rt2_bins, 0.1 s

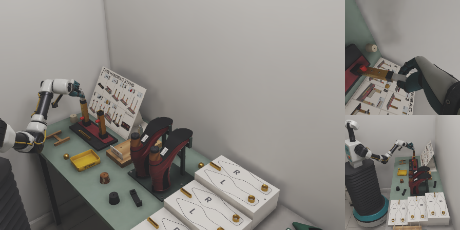R 730 -216 217, 57 -48 -66, 67 75 4, 14, tips 15 32 125, 23 60 125, 6 62 125, -10 43 56, -22 42 51. Base. Camera -808 -903 1076, 85 10 -52, 12 -99 0

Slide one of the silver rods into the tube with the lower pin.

0 128 128 128 128 128 128 255 127 122 130 129 132 130 128 130 129 128 128 128 128 128 128 128 128 128
